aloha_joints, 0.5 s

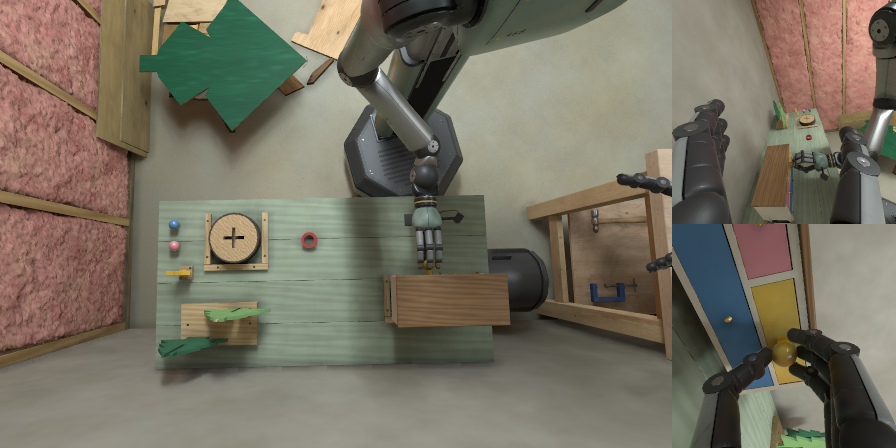R joints -17 11 -34 89 51 15 22, 498 -214 148, 97 -23 0, -3 -11 99, 24, tips 0 -21 145, 23 13 145, 0 21 147, -23 12 145. L joints 45 42 -24 105 -65 39 127, 497 54 558, -13 -99 -7, -94 14 -32, 126, tips 0 76 145, 23 -74 147, 0 -74 147, -23 -74 147. Torso joints 937. Base. Camera 441 -456 1190, -10 3 -99, 25 97 0
[0.779, 0.737, -0.423, 1.827, -1.127, 0.681, 2.210, 1.00, 0.000, 0.076, 0.145, 0.023, -0.074, 0.147, 0.000, -0.074, 0.147, -0.023, -0.074, 0.147, -0.302, 0.189, -0.585, 1.560, 0.882, 0.255, 0.385, 0.19, 0.000, -0.021, 0.145, 0.023, 0.013, 0.145, 0.000, 0.021, 0.147, -0.023, 0.012, 0.145, 0.937, 0.000, 0.000, 0.000]

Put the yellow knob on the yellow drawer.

[0.780, 0.737, -0.423, 1.826, -1.128, 0.682, 2.210, 1.00, 0.000, 0.076, 0.145, 0.023, -0.074, 0.147, 0.000, -0.074, 0.147, -0.023, -0.074, 0.147, -0.384, 0.049, -0.372, 1.601, 0.630, 0.343, 1.391, 0.07, 0.000, -0.014, 0.142, 0.023, 0.013, 0.145, 0.000, 0.009, 0.144, -0.023, 0.012, 0.145, 0.936, 0.000, 0.000, 0.000]
